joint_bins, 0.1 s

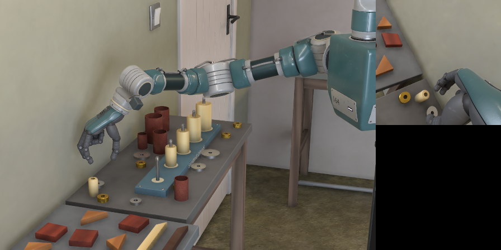R joints 69 29 -59 71 44 -72 36, 727 -140 106, -1 0 -100, 100 0 -1, 46, tips 15 16 124, 23 77 125, 6 77 125, -10 41 65, -22 39 59. Torso joints 667. Base. Camera 896 1414 752, -24 -91 -34, -97 25 0

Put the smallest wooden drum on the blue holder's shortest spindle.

128 125 128 121 127 132 126 122 128 128 128 128 128 128 128 128 128 128 128 128 128 128 128 128 128 128 128
